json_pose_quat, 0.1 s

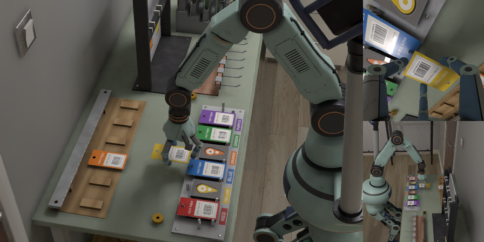R 391 28 867, 1 -1 -100, 100 0 1, 74, tips 0 -44 147, 40 23 147, -40 23 147. Base. Camera 152 1195 2121, 14 -72 -68, -98 -19 0
{"arm": {"position": [0.391, 0.028, 0.867], "rotation": [0.006, 0.708, 0.706, 0.000], "gripper": 0.074, "thumb": [0.000, -0.044, 0.147], "index": [0.040, 0.023, 0.147], "middle": [-0.040, 0.023, 0.147]}, "base": [0.000, 0.000, 0.000]}

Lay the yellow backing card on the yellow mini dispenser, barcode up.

{"arm": {"position": [0.351, 0.060, 0.867], "rotation": [0.002, 0.708, 0.706, -0.001], "gripper": 0.073, "index": [0.039, 0.022, 0.147], "middle": [-0.038, 0.023, 0.147]}}
